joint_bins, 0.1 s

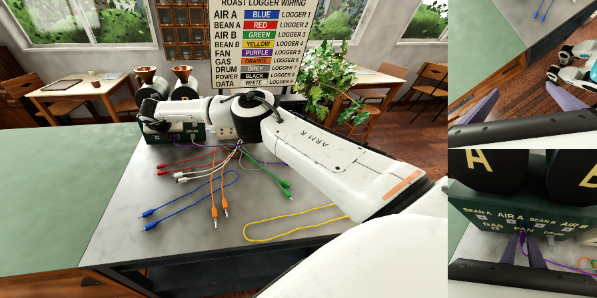R joints 92 2 -109 42 -112 64 74, 749 -123 892, 57 -24 -79, -39 -92 0, 25. L joints 94 97 -68 121 -70 98 -22, 327 392 1021, 16 -20 -97, -77 -64 0, 128. Torso joints 324. Base. Head -29 40. Camera 144 -41 1303, 67 -37 -64, -49 -87 0

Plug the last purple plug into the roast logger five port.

135 135 128 146 127 135 137 49 128 128 128 128 128 128 128 255 128 128 128 128 128 128
